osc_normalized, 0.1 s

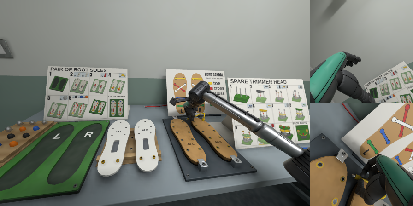R 689 -282 30, -2 -28 -96, 100 -6 0, 0, tips 18 36 106, 18 57 108, 6 44 63, -10 41 57, -22 42 52. L 474 236 454, 76 1 -65, -65 0 -76, 96, tips 15 12 123, 21 -106 124, 4 -106 125, -13 -107 122, -28 -104 102. Base. Head -8 6. Camera 235 -13 328, 91 -14 -40, -13 -99 4

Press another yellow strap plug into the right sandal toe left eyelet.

[0.000, 0.000, 0.000, 0.000, 0.000, 0.000, 1.00, 0.000, 0.000, 0.000, 0.000, 0.000, 0.000, 0.000, 0.000, 0.000, 0.002, 0.009, -0.001, 0.000, 0.000, 0.000, 0.000, 0.000, 0.000, 0.000, 0.000, 0.000, -1.00, 0.000, 0.000, 0.000, 0.000, 0.000, 0.000, 0.000, 0.000, 0.000, 0.000, 0.000, 0.000, 0.000, 0.000, 0.000, 0.000, 0.000, 0.000, 0.000, 0.000]
